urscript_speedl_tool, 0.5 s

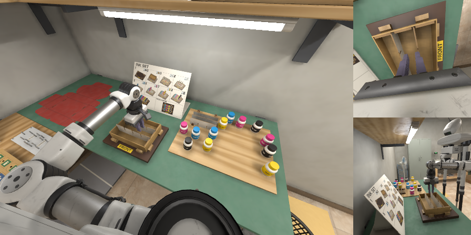R -189 512 425, -1 100 0, -41 -1 -91, 17. Base. Head 14 46. Camera 623, 0 72 70, 100 0 0

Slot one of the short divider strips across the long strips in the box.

speedl(in_tool([0.186, -0.147, -0.006, 0.00, 0.00, -0.02]), a=5)
rq_move(215)
set_base([0.000, 0.000, 0.000])
set_head([0.00, 0.00])
